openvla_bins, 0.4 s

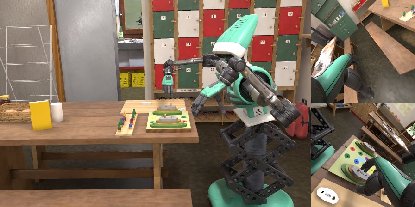R 101 -51 2103, 4 96 29, -8 29 -95, 50, tips 15 14 124, 24 79 125, 7 79 125, -10 41 65, -21 39 59. L 217 36 1281, 4 96 29, 100 -5 2, 96, tips 15 12 123, 21 -106 124, 4 -106 125, -13 -107 122, -28 -104 102. Base. Camera 693, -3 -96 -29

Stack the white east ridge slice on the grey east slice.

163 153 185 129 136 134 131 128 128 128 128 128 128 128 128 128 128 128 128 128 128 128 128 128 128 128 128 128 255 128 128 128 128 128 128 128 128 128 128 128 128 128 128 128 128 128 128
